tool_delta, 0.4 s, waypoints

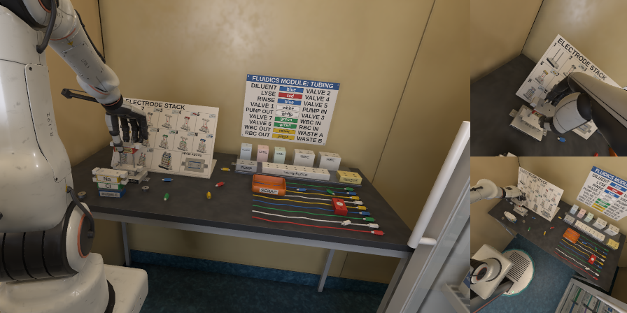R -380 359 870, 0 100 5, 8 -5 100, 35, tips 23 44 178, 30 100 182, 5 100 182, -17 122 173, -39 124 156. Base. Camera 500, 3 39 92, 100 -9 0

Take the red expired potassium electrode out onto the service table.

R503502426500500499485t498513496i500492499m501491497r500500500l500502499 B500500500
